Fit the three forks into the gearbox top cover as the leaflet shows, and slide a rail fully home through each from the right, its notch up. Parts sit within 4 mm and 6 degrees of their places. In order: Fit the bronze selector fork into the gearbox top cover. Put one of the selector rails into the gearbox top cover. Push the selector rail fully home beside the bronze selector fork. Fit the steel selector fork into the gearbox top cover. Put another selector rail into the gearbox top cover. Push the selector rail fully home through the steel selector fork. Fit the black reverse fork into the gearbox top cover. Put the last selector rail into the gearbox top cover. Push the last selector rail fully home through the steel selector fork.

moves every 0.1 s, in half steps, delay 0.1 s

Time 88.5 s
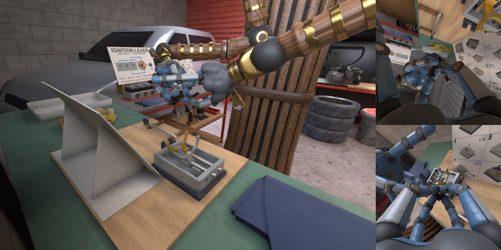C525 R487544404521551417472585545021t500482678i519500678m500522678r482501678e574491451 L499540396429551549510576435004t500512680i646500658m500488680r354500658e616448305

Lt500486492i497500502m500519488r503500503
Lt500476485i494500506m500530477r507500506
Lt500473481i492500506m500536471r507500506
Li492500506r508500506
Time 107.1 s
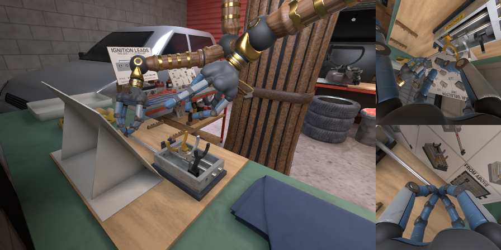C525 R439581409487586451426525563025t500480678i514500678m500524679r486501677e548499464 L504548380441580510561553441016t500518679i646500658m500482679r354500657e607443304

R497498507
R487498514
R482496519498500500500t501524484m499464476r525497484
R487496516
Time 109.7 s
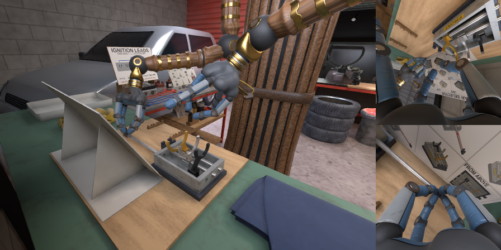C525 R438581409488586451426525562025t500479678i514500678m500524679r486500677e546499464 L505548380441580510561553441016t500518679i646500658m500482679r354500657e608443304

R495494507
R500496502
hold
hold
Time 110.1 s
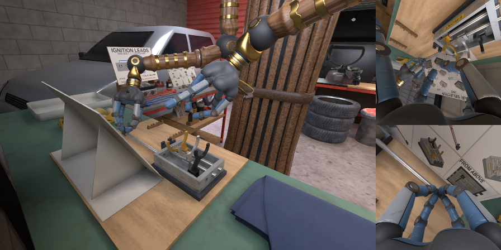C525 R435581411488586451426525562025t500479678i514500678m500524679r486500677e545499464 L505548380441580510561553441016t500518679i646500658m500482679r354500657e608443304

hold
hold
R509494498t501525484i472502481m500463474r524496485
R514494492500500500500
R519494487
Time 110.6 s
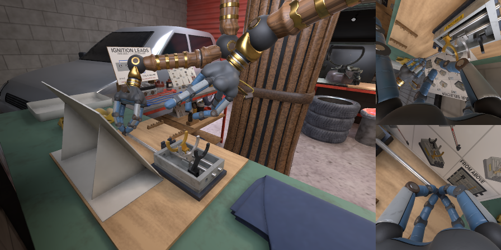C525 R436581411488586451426525562025t500479678i514500678m500524678r486500677e545499464 L505548380441580510561553441016t500518679i646500658m500482679r354500657e607443304

R521494484
R519494487
R514496492498500500500
hold
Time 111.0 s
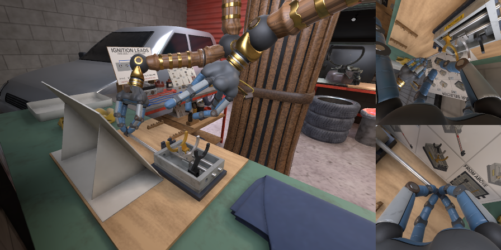C525 R439580409486587452426523563025t500479678i514500678m500524678r486501677e548498464 L505548380441580510561553441016t500518679i646500658m500482679r354500657e607443304

hold
R511498494
hold
Rt501525483r523496485
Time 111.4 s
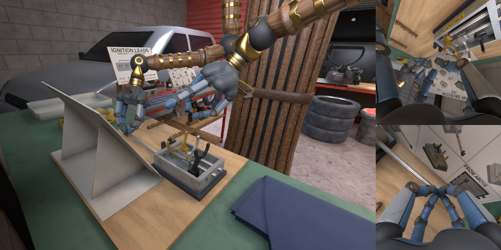C525 R439580409486586452426523563025t500480678i514500678m500524679r486501677e549498464 L504548380441580510561553441016t500518679i646500658m500482679r354500657e607443304

R504500501
R497500507t501525483
R487500514t501525483
R482500519
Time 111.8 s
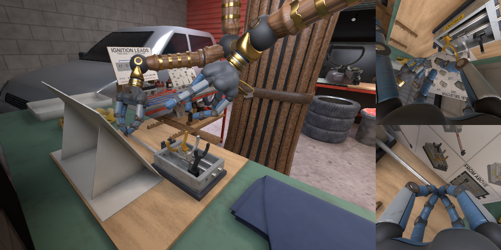C525 R438581409487586451425524562025t500479678i514500678m500524678r486500677e548499464 L505548380441580510561553441016t500518679i646500658m500482679r354500657e608443304

R487498514
R495496507
hold
hold
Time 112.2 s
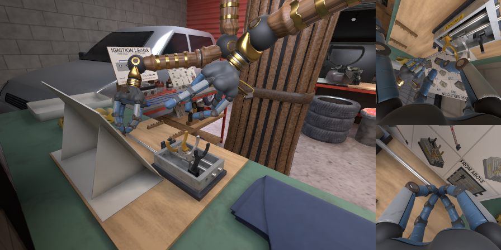C525 R435581411487586451426524562025t500479678i514500678m500524678r486500677e545499464 L505548380441580510561553441016t500518679i646500658m500482679r354500657e608443304

hold
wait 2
R507496495
R510496490
R515496486
